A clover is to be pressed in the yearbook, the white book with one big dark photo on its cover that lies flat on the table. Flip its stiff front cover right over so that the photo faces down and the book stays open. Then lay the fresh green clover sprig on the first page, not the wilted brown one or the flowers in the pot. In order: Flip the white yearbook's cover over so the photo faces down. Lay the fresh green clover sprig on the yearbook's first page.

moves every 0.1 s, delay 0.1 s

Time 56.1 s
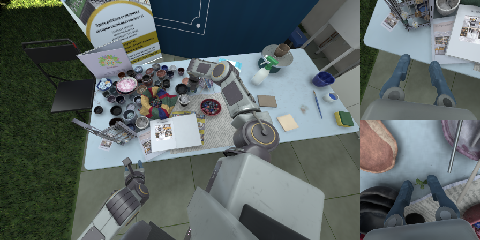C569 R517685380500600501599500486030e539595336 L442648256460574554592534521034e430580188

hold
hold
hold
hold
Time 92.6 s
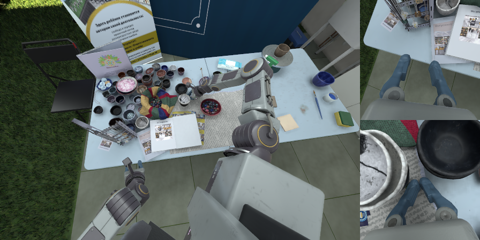C569 R508684366441580510497486599001e568591335 L442648256461574554592534521034e430580188

R509501498
R509501498
R509501499
R508501499
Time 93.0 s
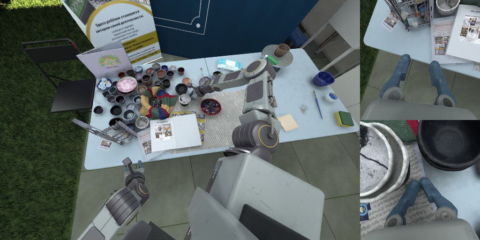C569 R511684366441580510497486599001e570591334 L442648256461574554592534521034e430580188

R507501499
R505501499
R504501500
hold
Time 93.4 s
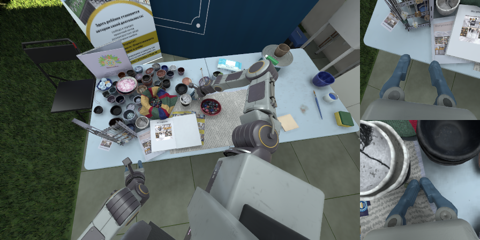C569 R513684365441580510497486599001e572592333 L442648256461574554592534521034e430580188

hold
hold
R501499500
R501496500
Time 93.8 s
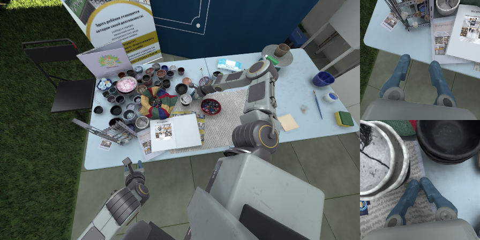C569 R513684365441580510497486599001e572592333 L442648256461574554592534521034e430580188

R501493500
R502491501500501500500
R504492501500507499500
R506495501500514497500
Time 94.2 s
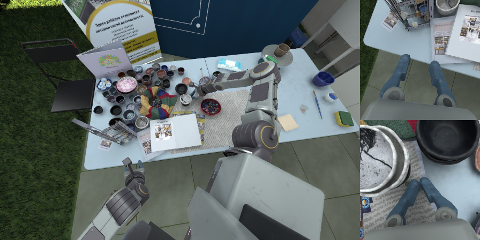C569 R513682366441580510498486599001e575592332 L442648256461574554592534521034e430580188

R506497501499520497500
R507499501499522496523
R507499502499522497500
R507498501499522496500
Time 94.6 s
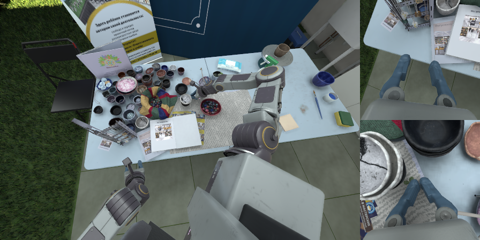C569 R516681366448583522520487597001e581594329 L442648256461574554592534521034e430580189

R507498501499522496500
R507499500499522496500
R506500499500519497500
R504501498500515498500
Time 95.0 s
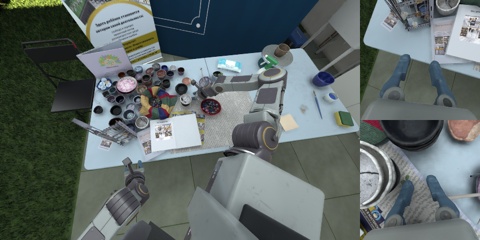C569 R518680366459585533544486589024e583595328 L442648256461574554592534521034e430580189

R501502496500509498500
R499503495
R499502496
hold
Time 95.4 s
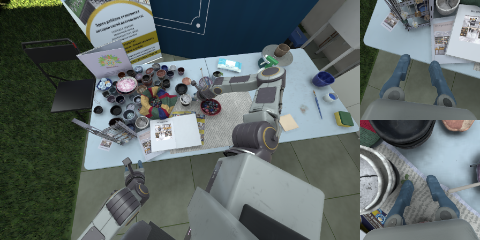C569 R519681365465586537553485583024e582594328 L442648256461574554592534521034e430580189

R500500499
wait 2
R499502500
R498504500
R498506499
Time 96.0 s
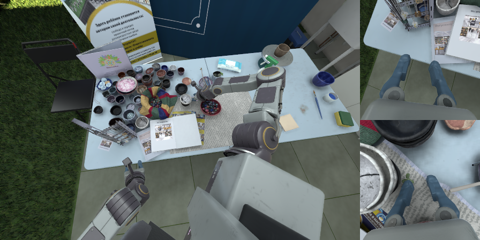C569 R519681364465586537553485583024e581594329 L442648256461574554592534521034e430580189

R498505499
hold
hold
R500501500
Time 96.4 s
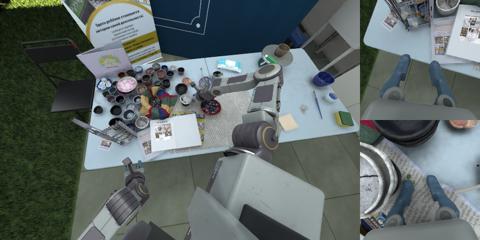C569 R518683364465586537553485583024e579593330 L442648256461574554592534521034e430580189

hold
hold
hold
hold
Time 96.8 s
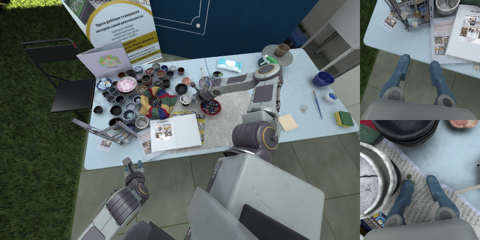C569 R518683364465586537553485583024e579593330 L442648256461574554592534521034e430580188

hold
R500501500
R500502501
R501502503
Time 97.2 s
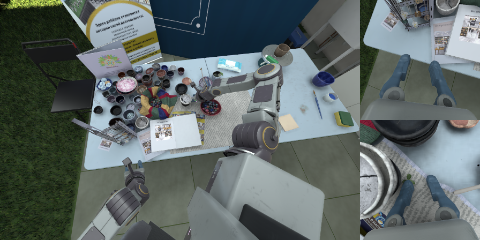C569 R518683364465586537553485584024e579593330 L442648256461574554592534521034e430580188

R501501504
R502501506
R502501507
R502500507
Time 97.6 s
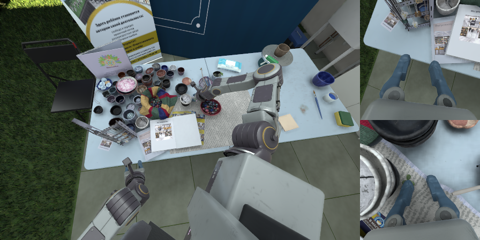C569 R518683365465586537553486584024e578593330 L442648256461574554592534521034e430580189

R502500506
R502500505
R501500504
hold
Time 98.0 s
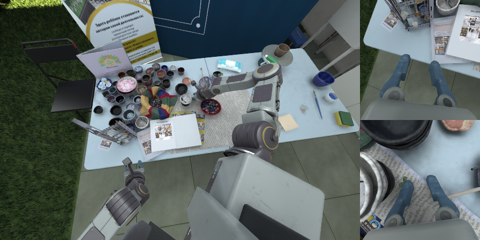C569 R519683367465586537553485584024e578593331 L442648256461574554592534521034e430580188

hold
hold
R500497499
R500495498
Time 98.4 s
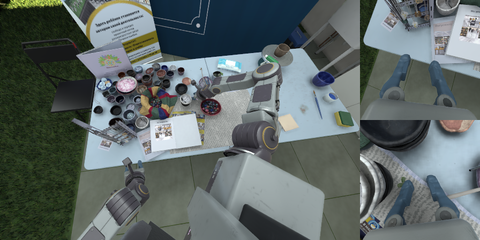C569 R519683368465586537553485584024e577592331 L442648256461574554592534521034e430580188

R500495496499502501500
R499497493498504501500
R498500491498505502500
R497502491498505502500
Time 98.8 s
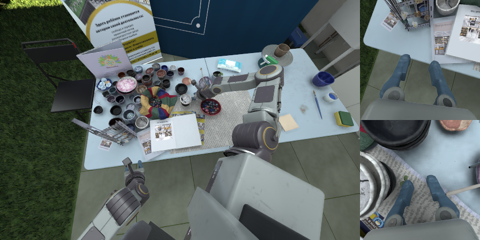C569 R519682366465586537555487582024e580593330 L442648256461574554592534521034e430580188

R497504494498504501500
R497505497
R498504501
hold
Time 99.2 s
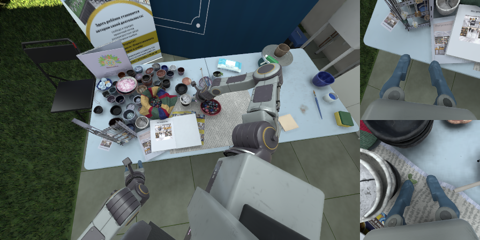C569 R518683364466586537559489580024e578593330 L442648256461574554592534521034e430580189

R501501503
R501501504
R501500506
R501500507
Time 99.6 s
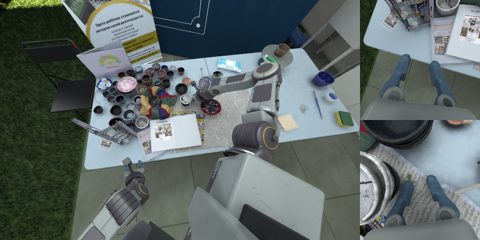C569 R518683365465586537559490580024e577592331 L442648256461574554592534521034e430580189

R501501506
R501501505
R501501505
R502500505
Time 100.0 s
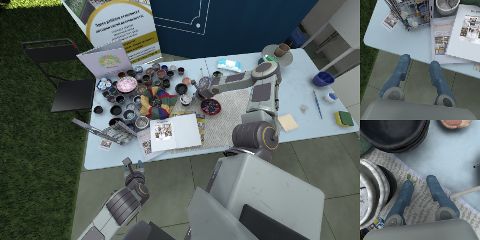C569 R518683367465586537559490580024e576592331 L442648256461574554592534521034e430580189

R501500504
hold
hold
hold
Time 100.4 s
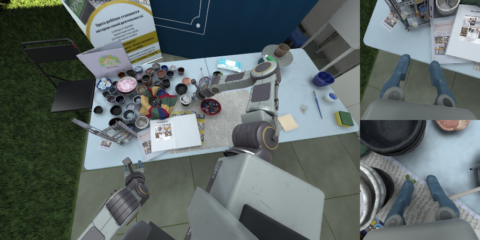C569 R518683369466586537559489580024e576592332 L442648256461574554592534521034e430580189

hold
hold
R500499499
R498497499500499500500
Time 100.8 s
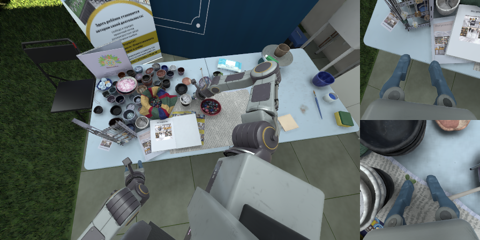C569 R518683369466586537559489580024e576592332 L442648256461574554592534521034e430580189

R495497500500494500500
R491499501500490500500
R492501502500490500500
R495503502
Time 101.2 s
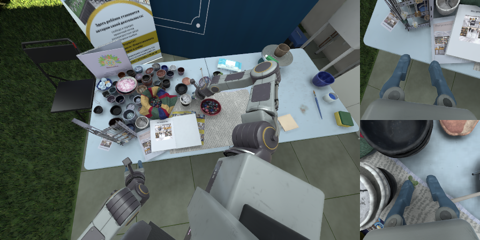C569 R516683369463586534553489584024e575591332 L442648256461574554592534521034e430580189

R499503502
R500502503500499500500
R501500504500498500500
R501500505500497501500
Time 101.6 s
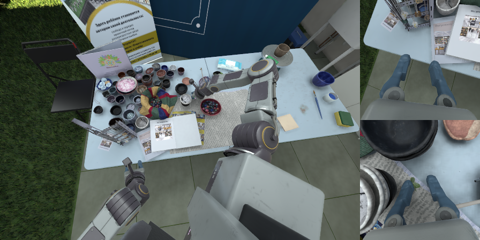C569 R516683369462587533550489586024e573590333 L442648256461574554592534521034e430580189

R501500506500497501500
R501500507501497500500
R501500508500496500500
R502500508500496500500
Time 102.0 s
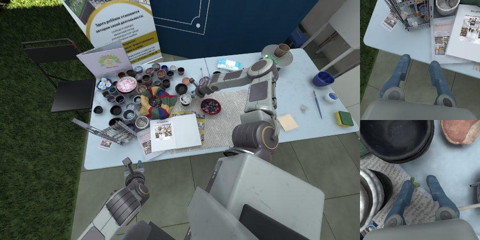C569 R516683371460586532546489588024e572590333 L442648256461574554592534521034e430580188

R502500507500496500500
R502500506500497500500
R501500504500498500500
hold
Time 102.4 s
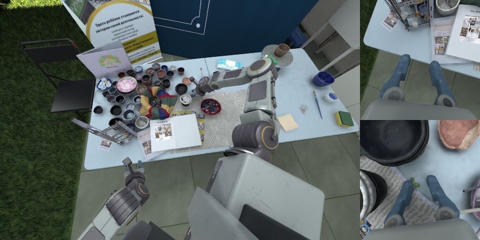C569 R517683374459586530542489590024e571590333 L442648256461574554592534521034e430580188

R500500501
hold
hold
hold
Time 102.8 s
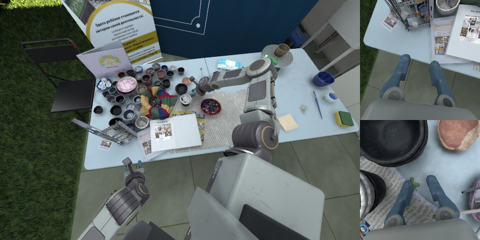C569 R517683374459586529542489590024e571590334 L442648256461574554592534521034e430580188

R500500502500498500500
R500500504500497500500
R500500506500495500500
R500500508500494500500
R501500509500492500500
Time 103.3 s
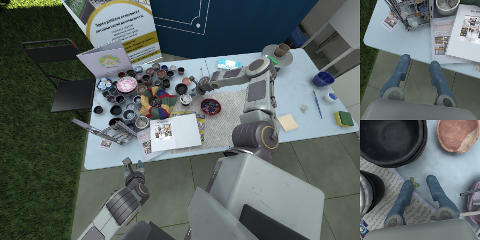C569 R517683375458586528540489591024e570590334 L442648256461574554592534521034e430580189

R502500510500492500500
R502500510500491500500
R503500510500491500500
R504500510500491500500
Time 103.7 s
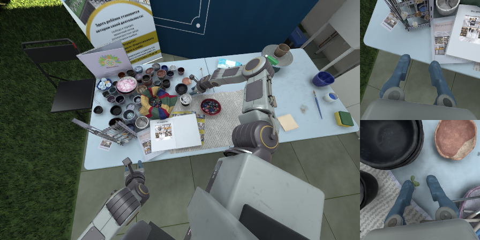C569 R517683379455586524530489595024e567590335 L442648256461574554592534521034e430580189

R504500509500491500500
R504500508500492500500
R502500506500494500500
R501500504
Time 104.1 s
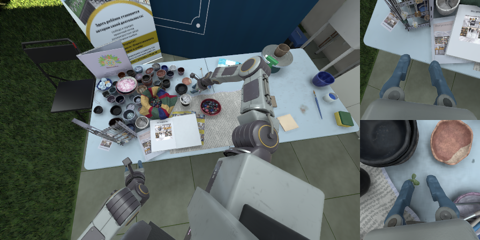C569 R518683382453586519520490597024e565590336 L442648256461574554592534521034e430580189

hold
hold
hold
R500497500
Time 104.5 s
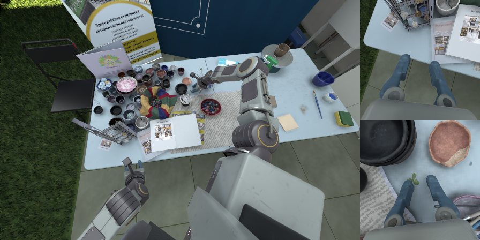C569 R519683383453586517517490598024e564590336 L442648256461574554592534521034e430580189

R500494500501499500500
R500493500501495498500
R499495499502491496500e500498500
R498497499503486494500
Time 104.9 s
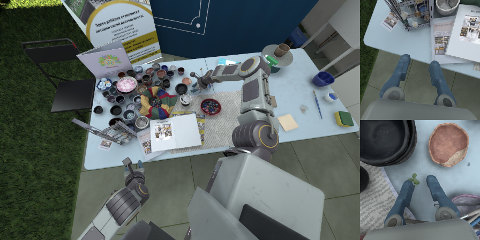C569 R519682383453586517516489598024e565590336 L442648256461574554592534521034e430580188

R498499499504482493497
R498499499505480493500
R499500499505480492500
R499500499505480492500
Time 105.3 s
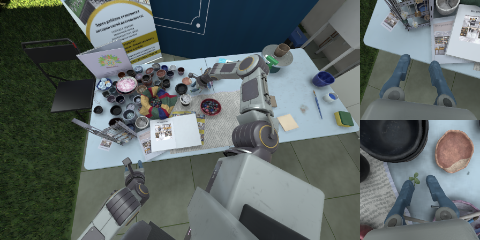C569 R518681383456589513499485599022e562588336 L442648256461574554592534521034e430580189

R498501499505480492500
R498501499505480492500
R498501499505480492500
R498501499505480492500
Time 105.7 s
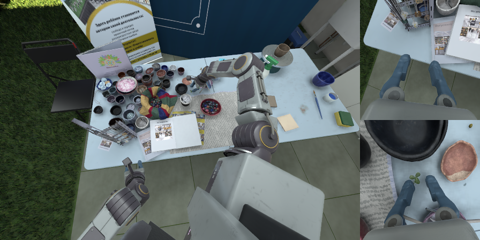C569 R518681382463592508470480593021e557587337 L442648256461574554592534521034e430580189

R499501499504480492500
R499501499504480492500
R499500499504480492500
R498500499505480492500
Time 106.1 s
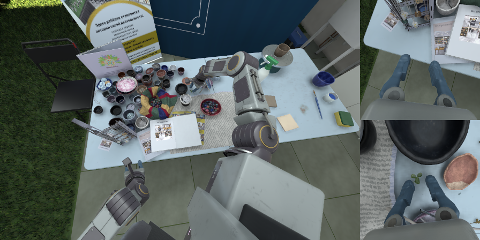C569 R517682382470595505447479582021e551586337 L442648256461574554592534521034e430580189

R498500500505480492500
R498501500505479492500
R499501500505480492500
R499500499504482493500
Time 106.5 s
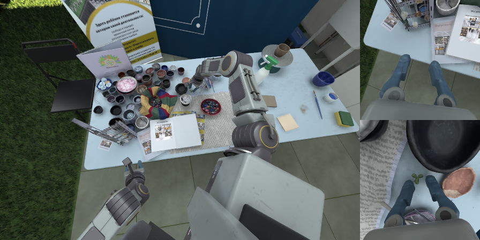C569 R517682382477597504429480567021e545585337 L442648256461574554592534521034e430580189

R499500499504484493500
R499500499503487495500
R499500500502490496500
hold
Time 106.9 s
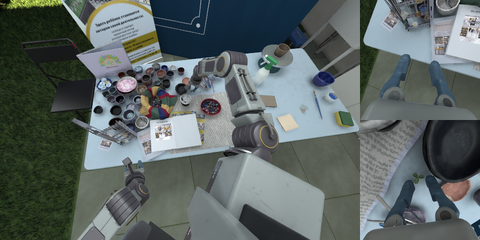C569 R516682381485599506413484547021e540583337 L442648256461574554592534521034e430580189

hold
hold
R499503500499502497500
R499505500497504494500
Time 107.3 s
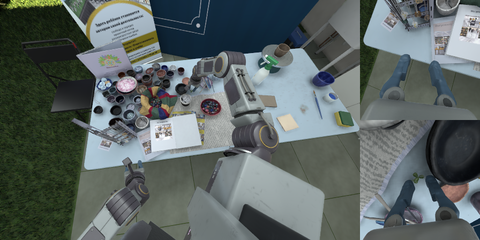C569 R516682382487599506411486543021e539583337 L442648256461574554592534521034e430580189

R499506500496503491500
R500506500495502490500
R500505500496501491500
R500504500497500493500
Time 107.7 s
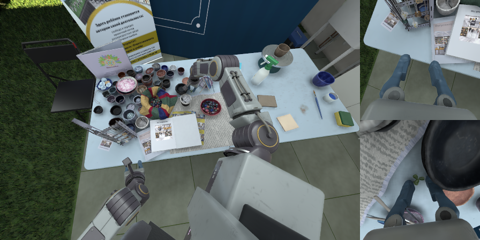C569 R516684382496600502412495546021e534587336 L442648256460574554592534521034e430580189

R500503500498500496500
hold
hold
hold
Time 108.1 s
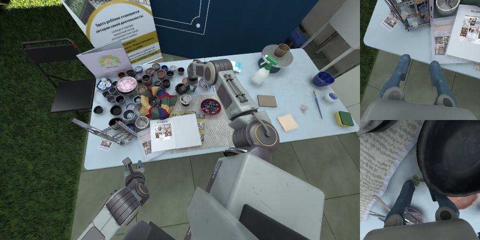C569 R516684382502600499412502547021e531590335 L442648256461574554592534521034e430580189

hold
R500502499
R500503499501500501500
hold
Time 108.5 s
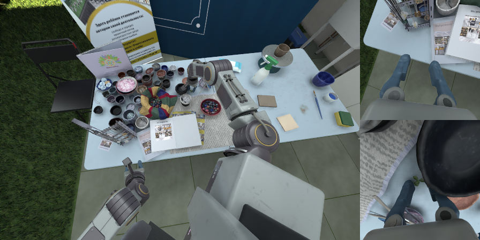C569 R516685382502600498412503547021e531590335 L442648256461574554592534521034e430580188

hold
hold
R500502500502500504500
R500501499503500507500
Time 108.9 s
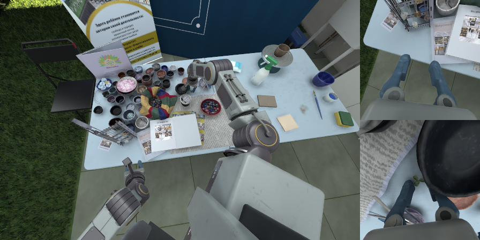C569 R516685382502600499412502547021e531590335 L442648256461574554592534521034e430580188

R500501499503500507500
hold
hold
hold
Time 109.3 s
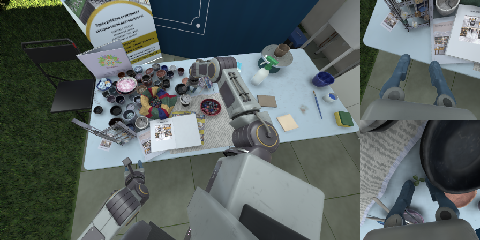C569 R516684382496600502412495547021e534588336 L442648256461574554592534521034e430580188

R500502499500500499500
R501502499499500497500
R502503499498500496500
R502503498498500497500
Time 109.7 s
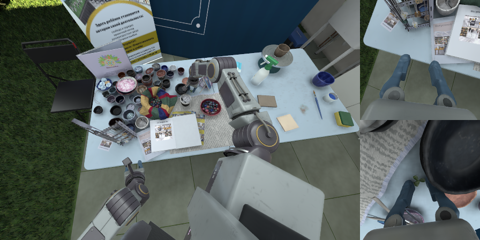C569 R516684382498600501412497547021e534588336 L442648256461574554592534521034e430580188

R502503499499500498500
hold
hold
hold
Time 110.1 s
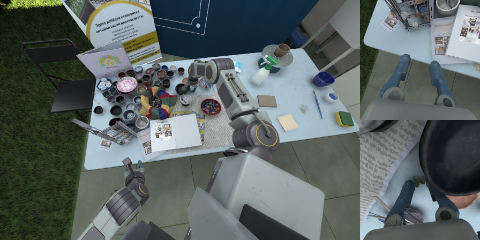C569 R516685381500600500412500547020e532589335 L442648256461574554592534521034e430580188

R502502499499500499500
R503502498
hold
hold
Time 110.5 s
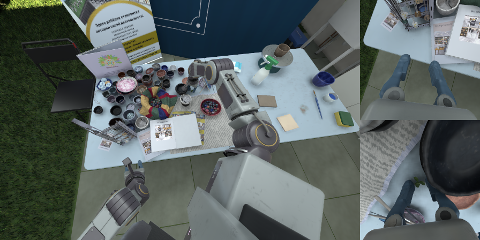C569 R517685381501600499412502547021e532589335 L442648256461574554592534521034e430580188

hold
R500502500
hold
hold
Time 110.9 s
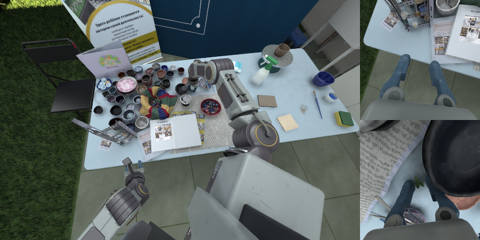C569 R517685381501600499412502547021e532589335 L442648256461574554592534521034e430580188

hold
R500501500500500500492
hold
hold
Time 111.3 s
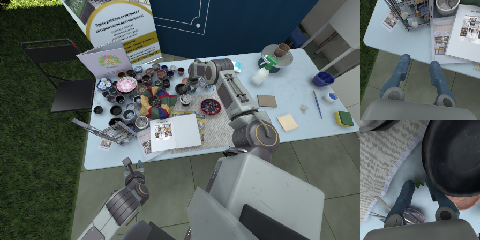C569 R517685381501600498412502547020e532590335 L442648256461574554592534521034e430580188

hold
hold
hold
hold
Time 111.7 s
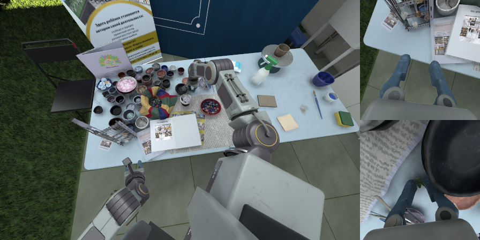C569 R517685381502600498412502547013e532590335 L442648256461574554592534521034e430580188

hold
R500502499501500501493
R500501499501500501493
R500501499500499500494
R499502500500499500495
hold
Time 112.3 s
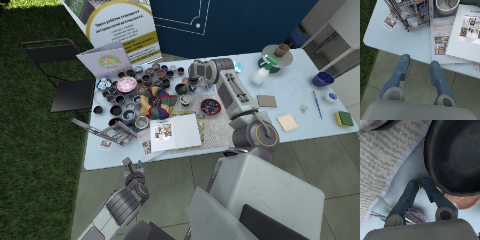C569 R517685381501600499412502547004e532589335 L442648256461574554592534521034e430580188

hold
hold
hold
hold
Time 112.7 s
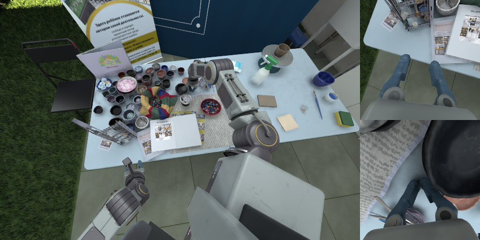C569 R517685381501600499412502547002e532590335 L442648256461574554592534521034e430580188

hold
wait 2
R501496499500501500500
R502491499500501501500
R502482499
